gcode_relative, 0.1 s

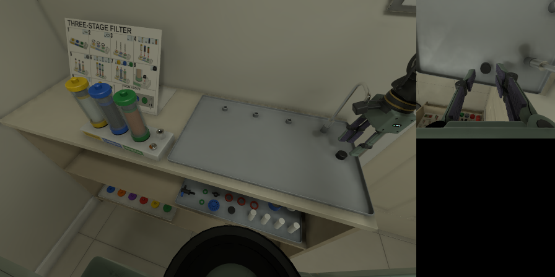R 681 -281 919, -2 8 -100, 98 20 0, 42. Base. Head 18 49. Camera 230 24 1329, 62 20 -75, 31 -95 0

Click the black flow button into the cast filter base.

G91 G1 X0.0 Y0.1 Z-4.1
